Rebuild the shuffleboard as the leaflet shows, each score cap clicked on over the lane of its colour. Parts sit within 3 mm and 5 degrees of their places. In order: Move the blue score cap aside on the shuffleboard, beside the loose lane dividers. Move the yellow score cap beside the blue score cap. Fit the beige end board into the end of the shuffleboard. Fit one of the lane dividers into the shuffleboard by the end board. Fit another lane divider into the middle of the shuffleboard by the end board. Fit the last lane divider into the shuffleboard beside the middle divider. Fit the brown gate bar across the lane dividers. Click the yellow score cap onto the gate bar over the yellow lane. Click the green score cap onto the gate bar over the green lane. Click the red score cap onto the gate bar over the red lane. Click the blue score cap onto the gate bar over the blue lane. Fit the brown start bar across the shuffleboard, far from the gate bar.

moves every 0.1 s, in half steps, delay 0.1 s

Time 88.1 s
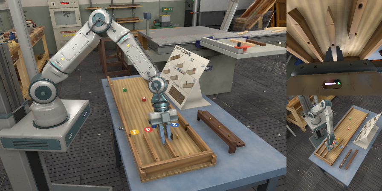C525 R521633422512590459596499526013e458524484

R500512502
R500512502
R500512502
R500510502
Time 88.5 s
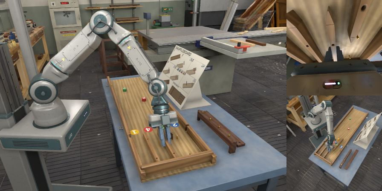C525 R521636422512590459596499526013e459525484

R500506502
R500506502
hold
hold
R500500500
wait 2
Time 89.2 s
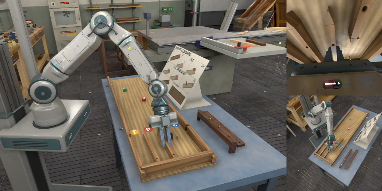C525 R521637422512591459596499526013e460525484

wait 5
R500500500500500500519
hold
hold
hold
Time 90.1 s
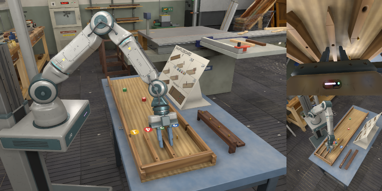C525 R521637423512591459596499526032e460525484

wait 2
R500488502
R499474504
R501452515
R502440532502502500500
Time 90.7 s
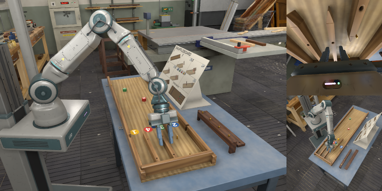C525 R521633423512590459596499526032e458524484

R504446567502504500500
R505464596502504500500
R508484615501504502500
R508494615501504502500
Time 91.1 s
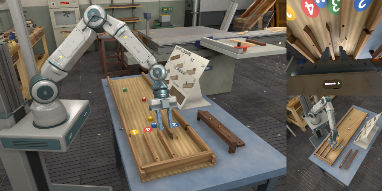C525 R522624438511591460597499524032e452519491

R505500602502504500500
R504500585502504500500
R503500561
R504502540
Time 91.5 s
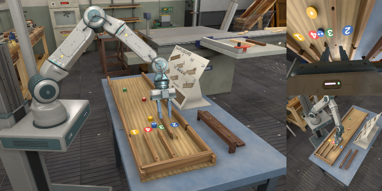C525 R523623458509592461598500522032e448521501

R501502519
R500500506
hold
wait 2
R500512500
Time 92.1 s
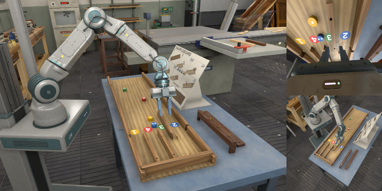C525 R523623462509592461598500521032e447522504

R498528500
R498546500500502500500
R500554500500502498500
R500550500
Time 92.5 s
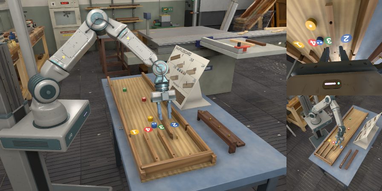C525 R523630462508592461598500521032e449524505

R500536500
R500518500
hold
hold
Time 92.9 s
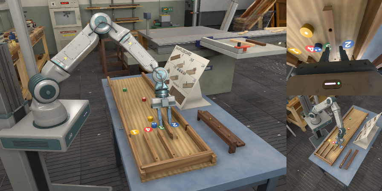C525 R523636462509592461598499520032e452528506

R498500500500500500468
hold
R500500500
hold
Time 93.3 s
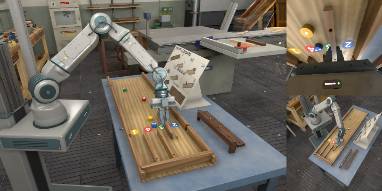C525 R523636462509592461598499520013e452528506

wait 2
R500482500500498500500
R500464502500494500500
R493450513500476500500
R485450525500456500500
